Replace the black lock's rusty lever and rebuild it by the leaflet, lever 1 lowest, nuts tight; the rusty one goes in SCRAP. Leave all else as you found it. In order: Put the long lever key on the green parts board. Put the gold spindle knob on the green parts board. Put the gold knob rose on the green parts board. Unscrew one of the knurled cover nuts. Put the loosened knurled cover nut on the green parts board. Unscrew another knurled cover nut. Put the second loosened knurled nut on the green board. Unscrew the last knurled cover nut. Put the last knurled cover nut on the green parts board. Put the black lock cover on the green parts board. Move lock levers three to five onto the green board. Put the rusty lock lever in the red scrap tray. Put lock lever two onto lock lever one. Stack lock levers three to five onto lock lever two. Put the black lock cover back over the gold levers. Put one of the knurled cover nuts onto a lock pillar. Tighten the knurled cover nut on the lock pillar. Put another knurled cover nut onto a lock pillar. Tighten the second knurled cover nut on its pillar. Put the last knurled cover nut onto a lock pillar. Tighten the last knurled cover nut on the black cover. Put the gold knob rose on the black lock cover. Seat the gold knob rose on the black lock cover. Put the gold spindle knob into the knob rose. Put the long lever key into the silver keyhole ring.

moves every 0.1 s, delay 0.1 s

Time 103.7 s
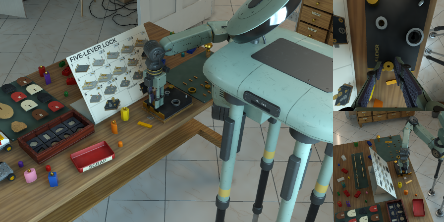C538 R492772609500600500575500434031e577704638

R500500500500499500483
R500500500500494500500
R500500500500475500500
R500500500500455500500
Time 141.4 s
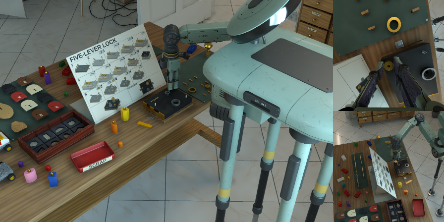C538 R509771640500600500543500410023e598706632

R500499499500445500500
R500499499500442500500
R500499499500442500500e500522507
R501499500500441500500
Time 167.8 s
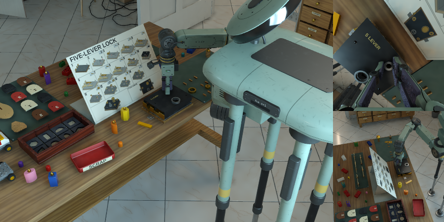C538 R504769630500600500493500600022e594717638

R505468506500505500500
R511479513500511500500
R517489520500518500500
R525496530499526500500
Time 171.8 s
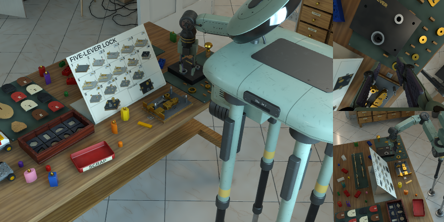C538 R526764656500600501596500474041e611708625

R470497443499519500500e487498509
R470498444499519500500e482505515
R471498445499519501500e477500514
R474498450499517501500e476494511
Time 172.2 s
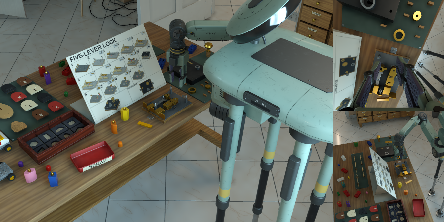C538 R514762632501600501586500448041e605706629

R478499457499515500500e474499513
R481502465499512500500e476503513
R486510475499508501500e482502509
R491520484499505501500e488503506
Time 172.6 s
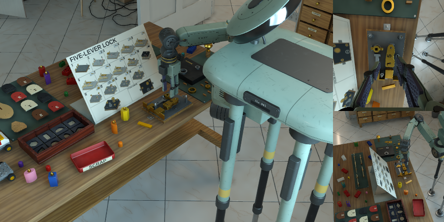C538 R506763615501600500573500432041e595705634

R496527493499503500500e494507506
R498529497e496511506
R500525499
R501517500
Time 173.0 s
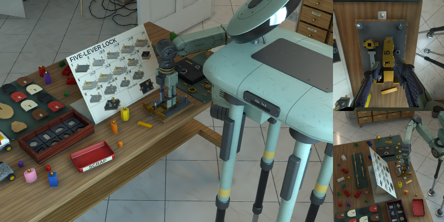C538 R504774612501600499571499429041e591708636

R500510500
hold
hold
hold
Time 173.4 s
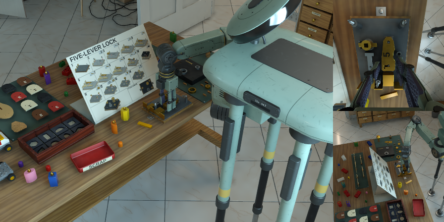C538 R504777612500600500571499430041e591710637

R500500500500500500481
hold
hold
hold
hold
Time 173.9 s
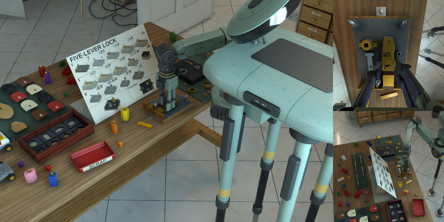C538 R504777612500600500571499430032e591710637

hold
hold
hold
R500495500
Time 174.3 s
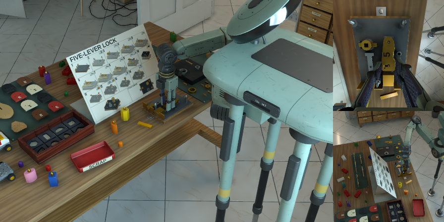C538 R504777612500600500571499430032e591710637

R500487500
R501477501
R501467502
R503467507501498500500
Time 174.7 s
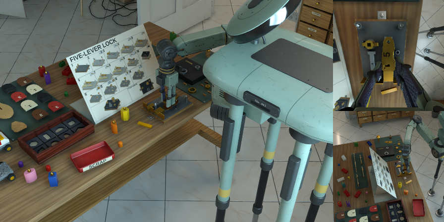C538 R504771612500600500571500430031e591708636

R506474514500495500500
R512486526500491500500
R518495539500488500500e522518497
R524500549500485500500e525525497
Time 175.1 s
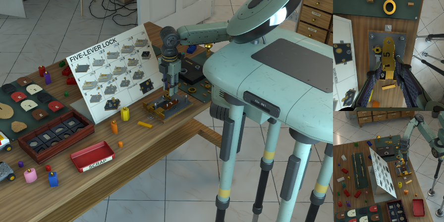C538 R508762620500600500577500436031e596706633

R527502556500483500500e524526496
R528502557501482500500
R529503559501481499500e516510493
R529502560501481499500e513498491
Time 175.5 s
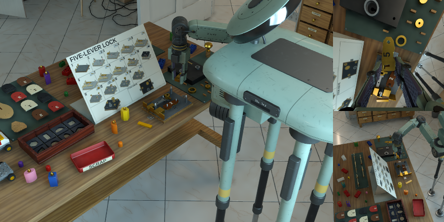C538 R518762643499600499590500457031e606716632

R529502561501481500500
R529502560502482500500
R529503561502481500500e501502500
R528502559501481499500e497493500
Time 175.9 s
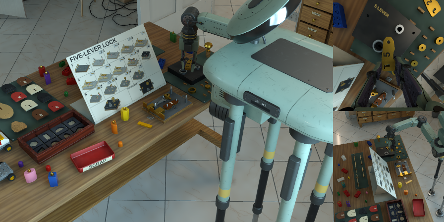C538 R530764668500600499598500483031e610719630

R528501560502481499500e492496504
R528501560502482500500e489503508
R526502555501483500500
R523503548501485500500
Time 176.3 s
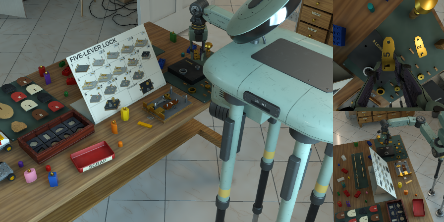C538 R541764693500600499600500509031e607718632

R518506539502487500500
R512513528502491499500
R508524517502495499500
R502530508501497500500
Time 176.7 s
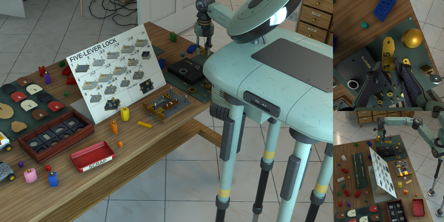C538 R548769707500600499597500525031e601721636

R501531503
R499525501
R499518500
R499511500
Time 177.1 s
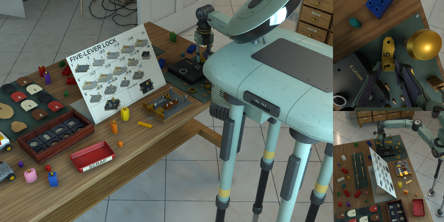C538 R548781709500600500596500527031e602727636

hold
hold
R500501500500500500510
hold
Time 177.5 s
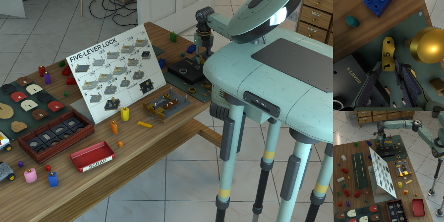C538 R548782709500600500596500526031e602728637

hold
hold
R499499500
R499492500
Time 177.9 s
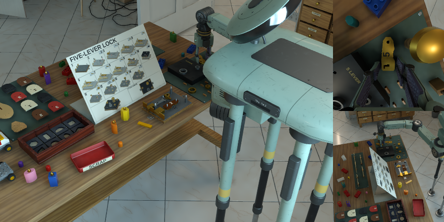C538 R548782709500600500596500526042e602728636

R500483500
R500470499
R499463498500501500500
R496466492500503500500
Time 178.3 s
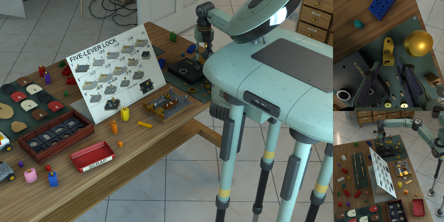C538 R548774708500600500596500526042e602725636

R492476483500505500500
R486487470500509500500
R480493459500513500500
R476497449499517500500
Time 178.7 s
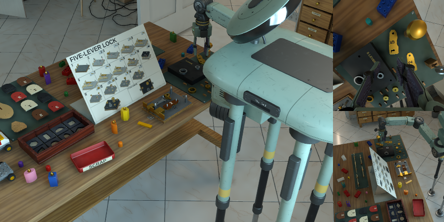C538 R544765699500600501599500517042e604719634

R472498442499518500500
R470498439499519500500
R470498439499519500500e506491493
R471498440499519500500e503491495
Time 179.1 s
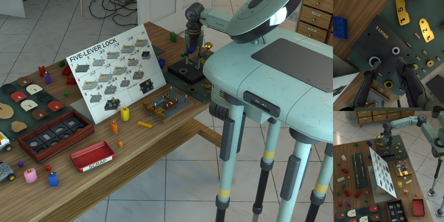C538 R533764675501600501600499491042e609715630

R471498440499519501500
R471497440499519501500
R471498440499519501500
R470498440499519500500
